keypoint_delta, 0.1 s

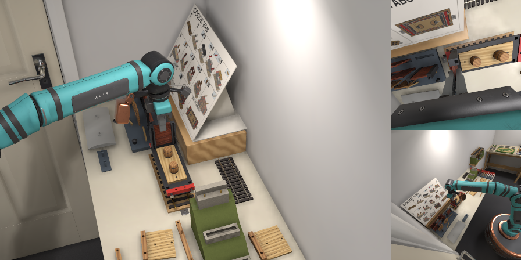R -149 1090 1263, 0 100 0, 29 0 -96, 4. Base. Camera 1243, -3 66 75, 100 4 0

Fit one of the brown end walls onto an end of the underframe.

R500506500501501496498501505 B500500500
